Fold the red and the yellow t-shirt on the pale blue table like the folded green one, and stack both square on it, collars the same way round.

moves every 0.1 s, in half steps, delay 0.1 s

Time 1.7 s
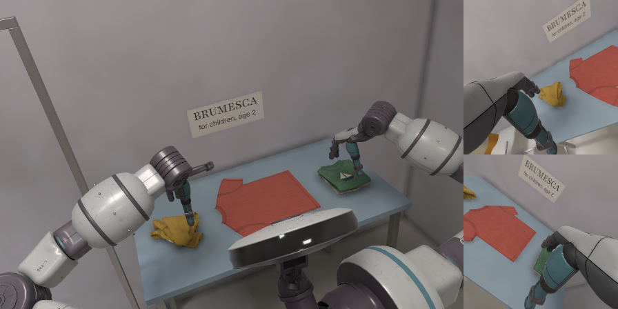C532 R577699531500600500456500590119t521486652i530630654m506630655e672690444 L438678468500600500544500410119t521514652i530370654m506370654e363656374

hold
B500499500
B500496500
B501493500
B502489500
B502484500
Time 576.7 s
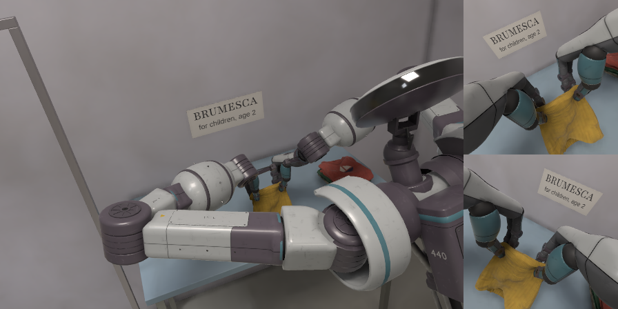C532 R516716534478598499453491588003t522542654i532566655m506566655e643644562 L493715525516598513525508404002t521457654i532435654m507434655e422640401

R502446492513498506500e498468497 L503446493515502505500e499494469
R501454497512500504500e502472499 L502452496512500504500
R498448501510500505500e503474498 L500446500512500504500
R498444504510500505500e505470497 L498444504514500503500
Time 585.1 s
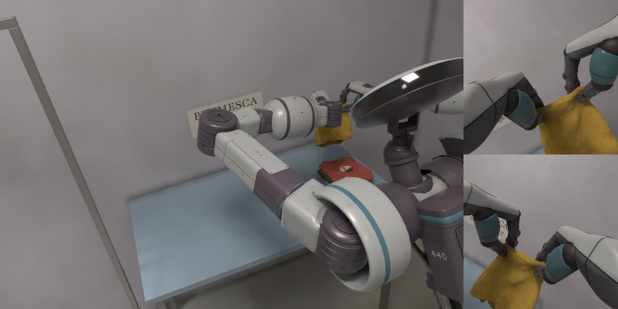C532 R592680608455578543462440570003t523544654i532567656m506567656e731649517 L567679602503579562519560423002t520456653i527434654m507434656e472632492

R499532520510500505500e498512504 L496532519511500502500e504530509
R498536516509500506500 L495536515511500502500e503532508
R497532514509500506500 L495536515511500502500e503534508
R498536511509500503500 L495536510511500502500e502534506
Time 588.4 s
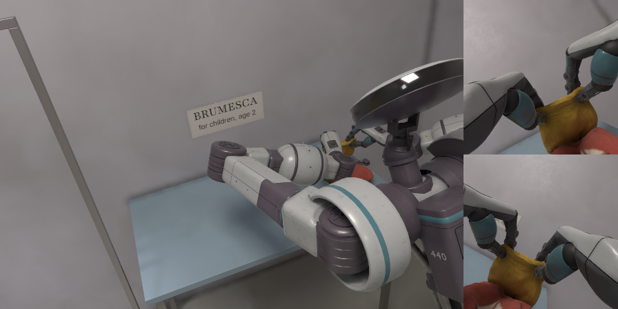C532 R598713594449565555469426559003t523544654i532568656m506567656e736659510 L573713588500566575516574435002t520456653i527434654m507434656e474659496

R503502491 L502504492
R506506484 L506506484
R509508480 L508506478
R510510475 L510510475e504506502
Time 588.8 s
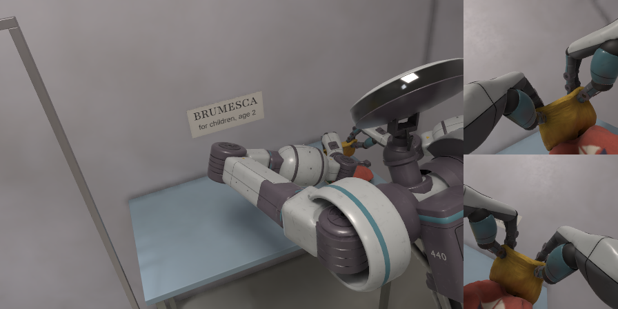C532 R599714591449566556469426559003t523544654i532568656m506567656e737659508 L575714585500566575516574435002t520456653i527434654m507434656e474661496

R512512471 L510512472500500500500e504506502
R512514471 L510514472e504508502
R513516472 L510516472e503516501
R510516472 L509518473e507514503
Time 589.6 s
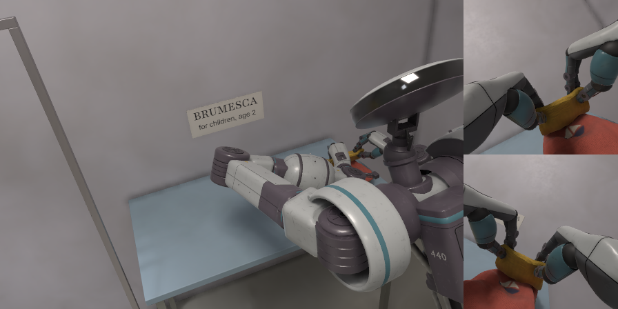C532 R603720580449565556469425559003t523544654i532568656m506567656e740658503 L579720574500566575516574435002t520456653i527434654m507434656e476666497

R510522475 L508522476e493558485
R511524476 L508524476
R509524477 L509524477
R509522480 L509522480e503532493
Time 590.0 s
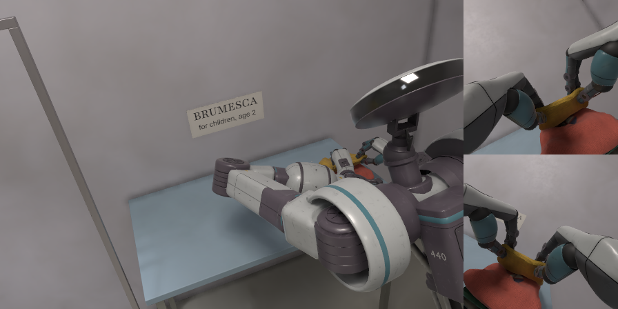C532 R605725575449565556469425559003t523544654i532568656m506567656e741658502 L581725569500566575516574435002t520456653i527434654m507434656e476675495

R508520483 L505520482e498538489
R505516490 L504516488e497538488
R503512493 L502512492e497534488
R502504496 L501506497e496520491
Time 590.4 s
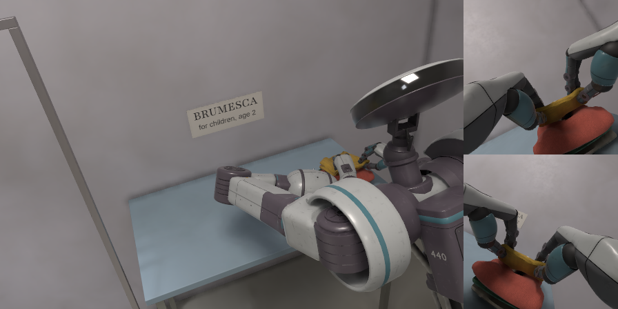C532 R606728572449565556469425559003t523544654i532568656m506567656e741659502 L582728566500566575516574435002t520456653i527434654m507434656e476683493

hold
R502500499
hold
hold
R500500500
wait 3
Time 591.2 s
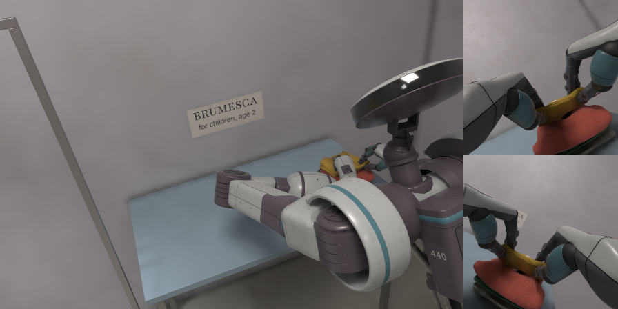C532 R606729572449565556469425559003t523544654i532568656m506567656e741659502 L582728566500566575516574435002t520456653i527434654m507434656e476684492

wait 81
R502502496503498501500 L501502497503500501500
R503504493 L501504494
R503506493506500501500 L502506492506500501500
R501504494 L503504493
R502504496 L500504496503500501500
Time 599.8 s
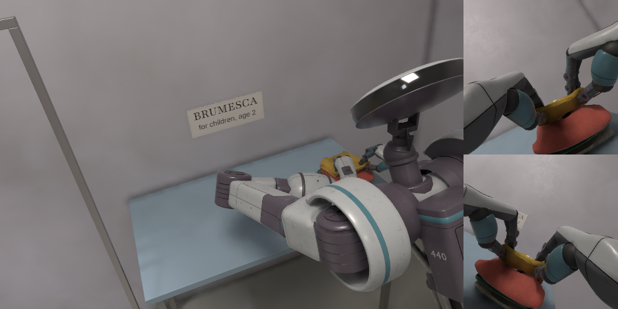C532 R607730571448564557469424557003t523544654i532568656m506567656e741659502 L582729565500564577515576437002t520456653i527434654m507434656e476685492

R502500499501500502500
hold
L500500500
hold
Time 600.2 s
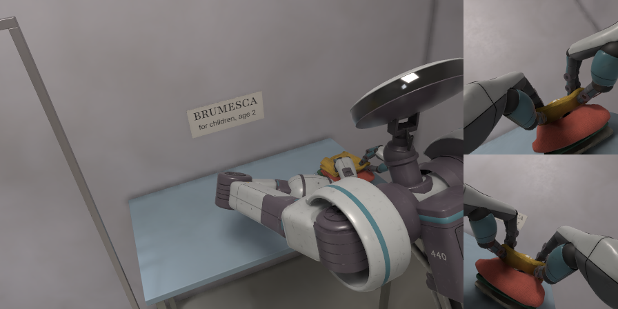C532 R607730571448563558470423556003t523544654i532568656m506567656e741659502 L582729565500564577515576437002t520456653i527434654m507434656e476685492

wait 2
Rt502532487i497477490m501488494 Lt505468487i502519491m500512493
R501498502t501517493i497492495m500499496 L500498500t504483493i502506496m499501496
Rt500497499i500511500m500513499 L498498501t502503499i502488500m499488498
R501498502t501488500i503516499m500513499 L498498501t501513500i501483500m500487499
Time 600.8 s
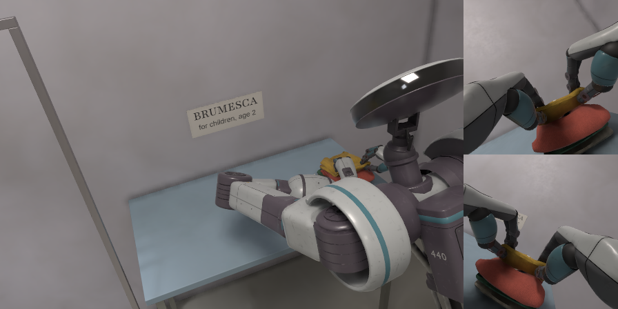C532 R607729571448563558470423556006t522545653i528571655m505571654e741659502 L582729565499563577515576437005t521455652i529430654m505430654e476685492

R498496501t500485501i503516499m500515500 L498498501t501515501i501483500m500484500
R498496501t499487501 L501496502t500513501
Rt500495500i501503500m500504500 Lt500504500i500497500m500495500
R500498500t500500499i500499500 L501498502
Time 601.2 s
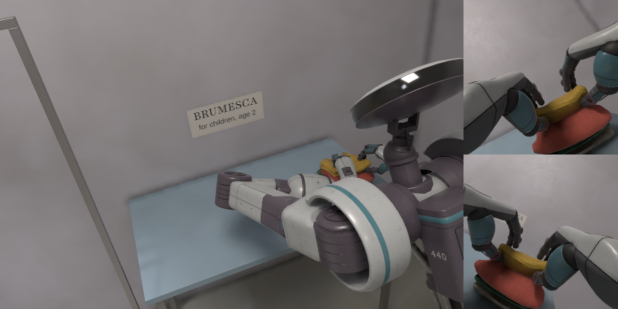C532 R607729571448563558470423556035t521530654i530587654m505585654e741659502 L582729565499563577515576437035t522470653i530414654m505415654e476685492

R499498503t500502500 L498498501t500498500i500502500m500501500
R499496503t500501500 L498496501t500499500
Ri500499500
R500498500 L501498502
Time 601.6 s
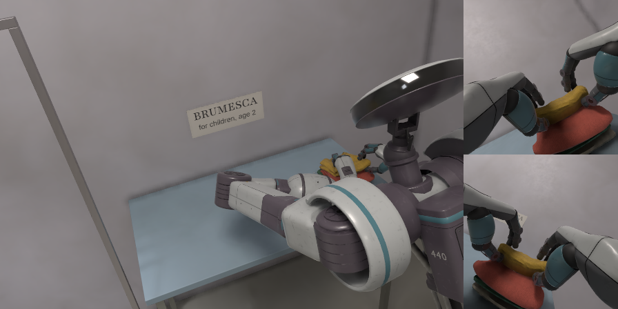C532 R607728572448563558470423556033t522532653i530585654m506585654e741659502 L582728566499563577515576437033t522469653i530416654m506415654e476685492

R500498500 L501498502
R498498501 Lt500497500
L500498500t500494499i500503500m500502500
Lt501490498i500505499m500503499
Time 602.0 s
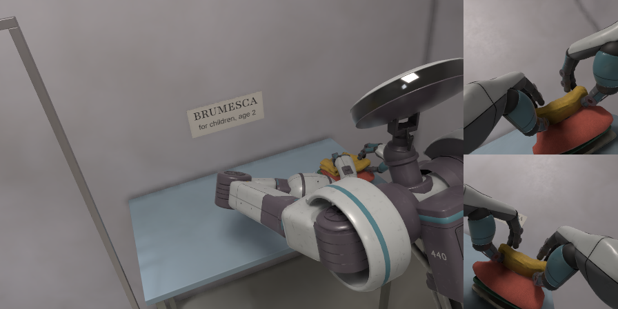C532 R606728572448563558470423556032t522532653i530584654m506585654e741659502 L582728566499563577515576437030t522466653i530416654m506416654e476685492

Lt500492498i500505499
Lt500497500i500502500m500502500
Lt499502501i500499501
hold
hold
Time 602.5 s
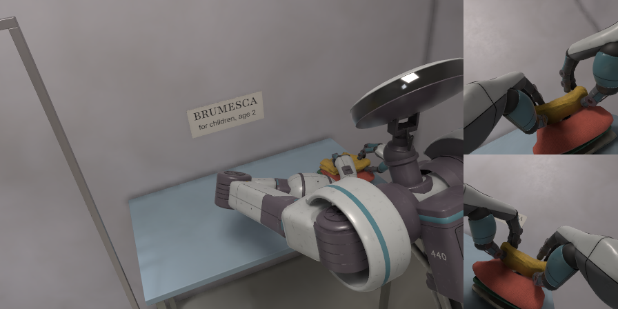C532 R607728572448563558470423556032t522532653i530584654m506585654e741659502 L582728566499563577515576437023t522462653i530419654m506419654e476685492

R501500497 L501500497t500501500m500501500
R503500493 L501500494t500501500e502496503
R506500487 L504500488e505498504
R508500483 L508500483t500501500e505502504
R509500477 L511502476e505516497
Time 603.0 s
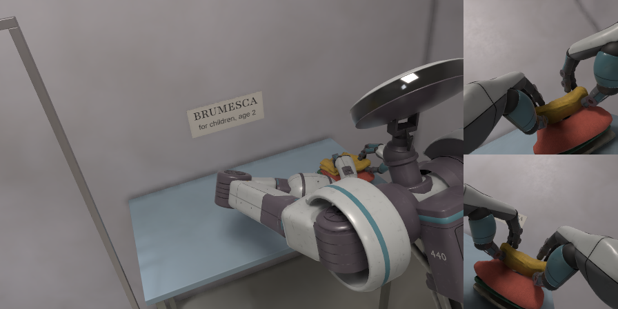C532 R607728570448563558470423556032t522532653i530584654m506585654e742659500 L582728564499563577515576437023t521463653i530419654m506419654e476685492

R509502473 L510502472e502528492
R509500470499500498500 L509500470e499542484
R511502469496500498500 L511500469497500499500e500538486
R512498471 L512498471496500498500t500504500i500497500m500496500
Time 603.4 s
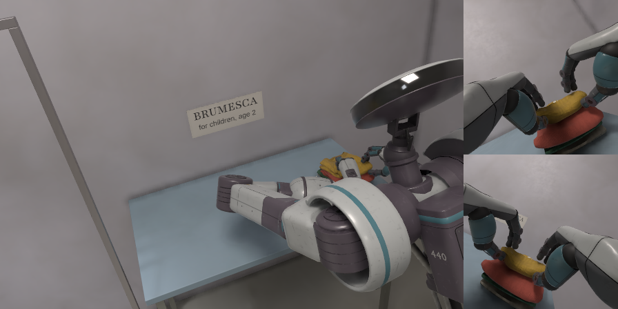C532 R609728565448563557469424557032t522532653i530584654m506585654e744657497 L584728559499564577516576437024t521464653i530419654m506420654e476691490

R512498471496500498500 L513498472494500499500
R510494479493500497500 L510494479494500499500
R505486485492500495500 L507486486493500500500
R502478492492500495500 L503478491492500498500e498486504
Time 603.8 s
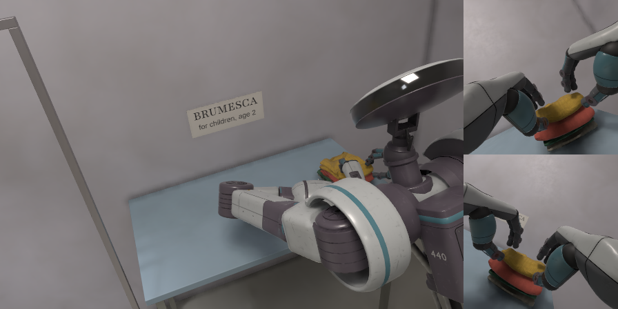C532 R612727559449566555468426560032t522532653i530584654m506585654e746655492 L587727553500567575516574434031t521467653i530416654m506416654e477693490

R501470494490500495500 L501472494489500498500e496480505
R501472497491498497500 L499470498491500497500e495482503
R502478499 L497478499492500498500e494488502
R504484502496500498500 L494482499493500497500e492490498
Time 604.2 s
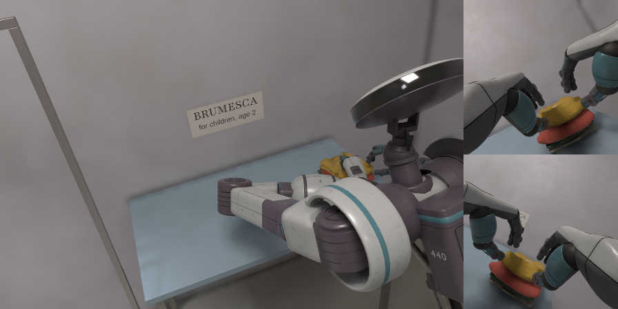C532 R612723558451571550466431564032t522532653i530584654m506585654e748652487 L587722552501571570517569430031t521467653i530416654m506416654e476690490

R505484508496500498500 L490484499493500497500
R507484510496500498500 L487484499494500499500
R508486509497500499500 L484484498494500499500
R510486508496500498500 L482486498494500499500
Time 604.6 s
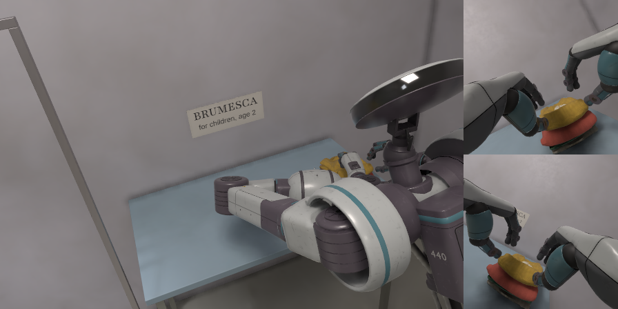C532 R613720559452573549465433566032t522532653i530584654m506585654e749651484 L585719552502574567518565427031t521467653i530416654m506416654e473687489

R511486510496500498500 L479486497493500500500
R512486511496500498500 L475486497493500500500e475482487
R513486513496500498500 L472488497493500497500e473480484
R515490516496500498500 L470490498493500497500e471484481
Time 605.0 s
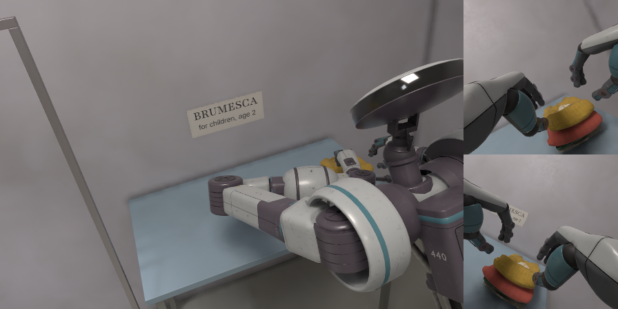C532 R615717561453575547463436567032t522532653i530584654m506585654e751649481 L581716551503578563519562423031t521467653i530416654m506416654e468684486

R516490518 L467490497494500499500e469484477
R517492520496502498500e505500485 L465490497494500499500e468484476
R517490522 L460492497494500499500e463482472
R517492527496500498500 L458494498493500497500e463482469
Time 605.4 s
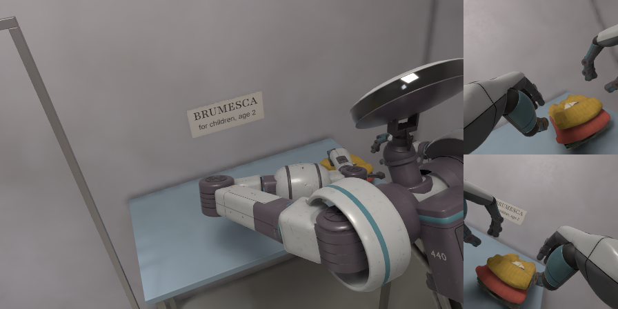C532 R619715565455577545463438569032t522532653i530584654m506585654e751648478 L574714550504580560519558421031t521467653i530416654m506416654e461681481

R520494527496500498500 L454494499493498497500
R520496527496500498500 L457494499494500499500
R518498524497500499500 L460498500494500499500
R514498522497500499500 L467498500
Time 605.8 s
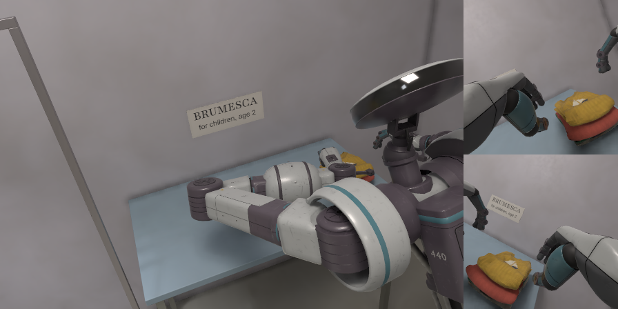C532 R623714571456579543462440571032t522532653i530584654m506585654e752647477 L565713550505582557520555419031t521467653i530416654m506416654e453678474

R510498515 L477500501497500499500e481486481
R505500508 L488500500
R502500503
hold
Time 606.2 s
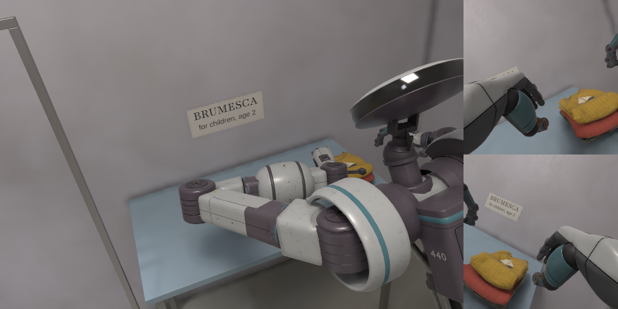C532 R624714573456579542462441571032t522532653i530584654m506585654e752647477 L561713550505583555521553418031t521467653i530416654m506416654e451676471

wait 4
R499500498
hold
hold
hold
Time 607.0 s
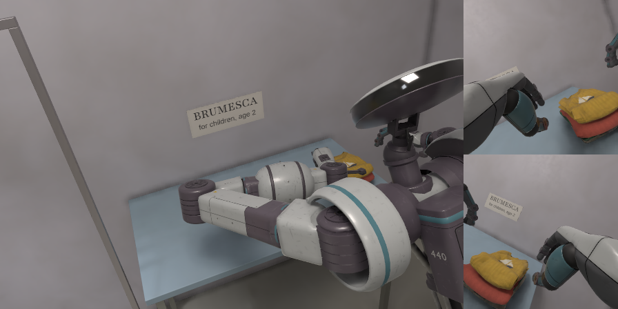C532 R624714573456579542462441571032t522532653i530584654m506585654e752647477 L561713550505583555521553418031t521467653i530416654m506416654e451677471

R500496504499500498500t500497500i500503500m500503500 L493494497497500499500t500504500i500497500m500497500
R504492509496500498500t500493500i500507500m500506500 L483488496494500499500t500507500i500493500m500493500
R505486516492502495500t500490500i500510500m500509500 L472478494492500498500t500510500i500490500m500490500
R507480522488504493500t500489500i500511500m500511500 L462474493490498499500t500512500i500489500m500489500
R508474528487504492500t500489500i500511500m500511500 L451468491487498499500t500512500i500489500m500489500e464458463
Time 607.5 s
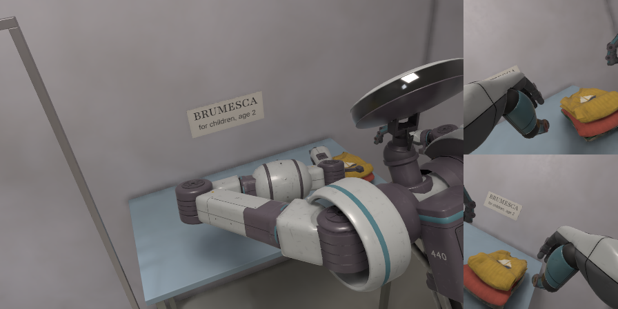C532 R625712575458582539461445574047t521524653i530592655m506592654e751644478 L557711549506585552521549416047t521475653i530408655m506408654e447673467

R511472531485504491500t500489500i500511500m500511500 L446466490486500497500t500512500i500489500m500489500e457450452
R513470535485504491500t500489500i500511500m500511500 L444466486486500497500t500511500i500489500m500489500e459450448
R513468535485504491500t500492500 L443468485484498498500e461458447
R513468535486506490500 L441472486484498498500e464460445
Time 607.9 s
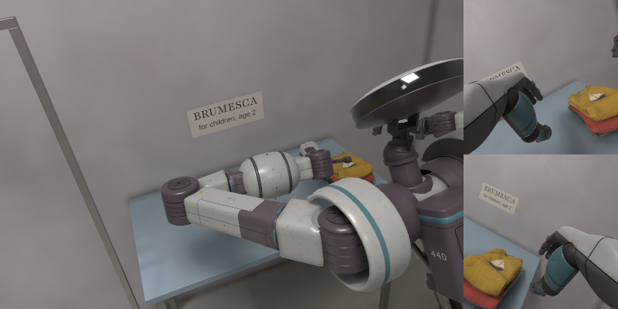C532 R628707581464588531460455580074t521511653i530606655m505606654e749637482 L547704546507590544522541412075t521489653i530394655m505394654e439663457

R514468536485506491500 L441474486484498498500e466460443
R512468537485506491500e492494522 L439476487484496498500e470462446
R513466539485508491500 L440478484484496498500e470464443
R515466538485508491500 L440478484484496498500
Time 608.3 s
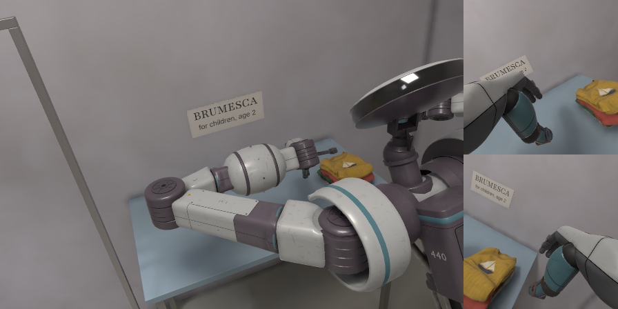C532 R631701588471593523460467586079t521508653i530608655m505608654e747635486 L534699542507594534525531408079t521492653i530392655m505392654e432656446

R515468538485508491500 L440480484484498498500
R514468536487506492500 L444482486484498498500
R511474531488506493500 L451486487487498499500
R511480524491504494500 L463490491490498499500
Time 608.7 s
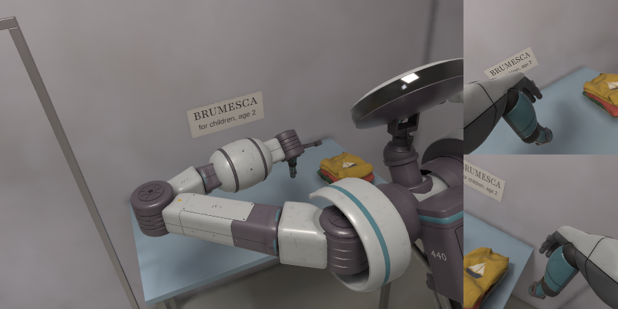C532 R634694595478597514463478590080t521508653i530608655m505608654e746639492 L523695539508597524526521406079t521492653i530392655m505392654e428651435

R508486516495504496500 L474494493493498500500e493486478
R504492507498502497500 L488496496e495490489
Le502494499
hold
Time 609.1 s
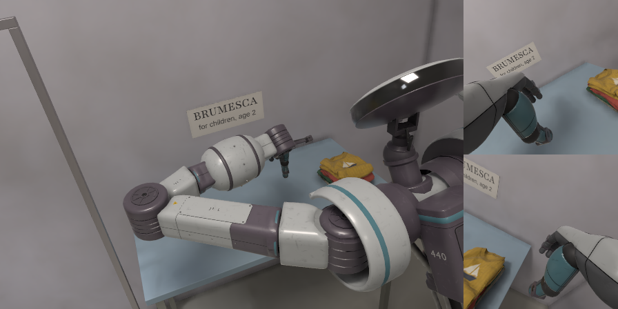C532 R635692598481598511464483592080t521508653i530608655m505608654e745642494 L518694537508598520527517405079t521492653i530392655m505392654e427650432

hold
hold
hold
hold
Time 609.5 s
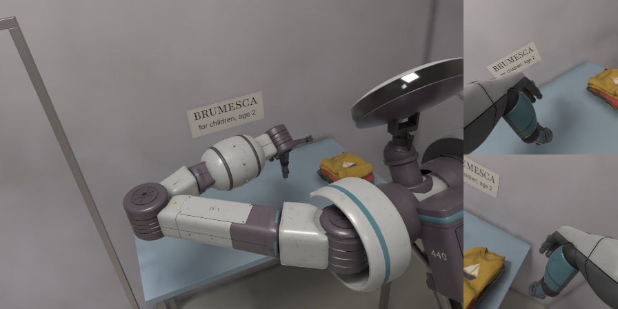C532 R635692598481598511464483592080t521508653i530608655m505608654e745641494 L518694537508598520528517405079t521492653i530392655m505392654e427650432

L500500500
hold
hold
hold
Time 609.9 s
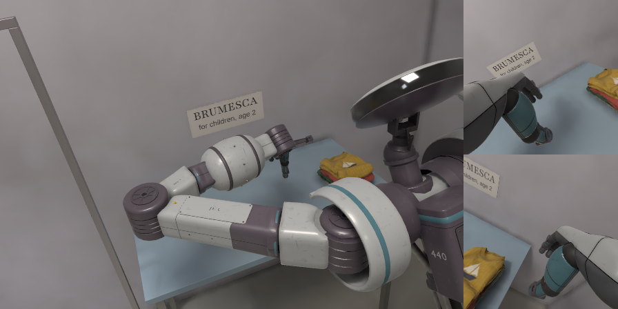C532 R635692598481598511464483592080t521508653i530608655m505608654e745641494 L518694537508598520527517405079t521492653i530392655m505392654e427650432

hold
hold
hold
hold
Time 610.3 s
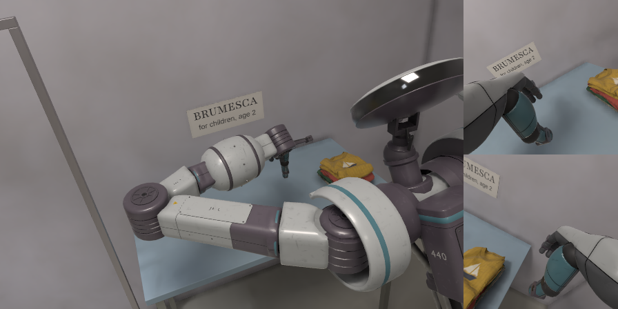C532 R635692598481598511464483592080t521508653i530608655m505608654e745641494 L518694537508598520527517405079t521492653i530392655m505392654e427650432

done
